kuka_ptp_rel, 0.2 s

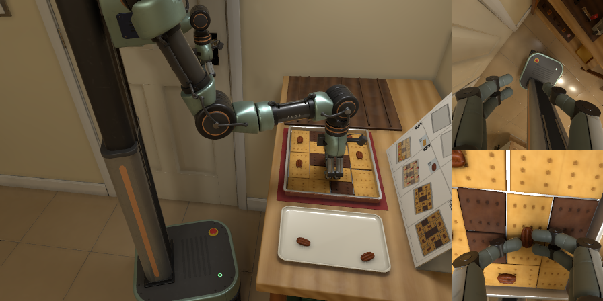R joints 14 5 79 4 -93 101, 495 -270 17, 0 0 -100, -20 -98 0, 13, tips 0 -17 129, 12 14 130, -12 13 131. L joints -41 4 141 3 -100 113, 200 244 97, 0 0 -100, 34 -94 0, 45, tips 0 32 145, 12 -30 146, -12 -30 146. Torso joints 916. Base. Camera 124 -991 728, 8 78 -62, 99 -15 -6

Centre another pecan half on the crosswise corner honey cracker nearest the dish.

R: PTP_REL {A1 -0.01, A2 0.06, A3 -0.01, A4 0.06, A5 0.02, A6 -0.01}
R: GRIP(21.6)
R: SET_thumb({thumb_x 0.0, thumb_y -1.1, thumb_z 0.4})
R: SET_index({index_x 0.0, index_y 3.1, index_z 0.0})
R: SET_middle({middle_x 0.0, middle_y 3.7, middle_z -0.4})
L: GRIP(46.1)
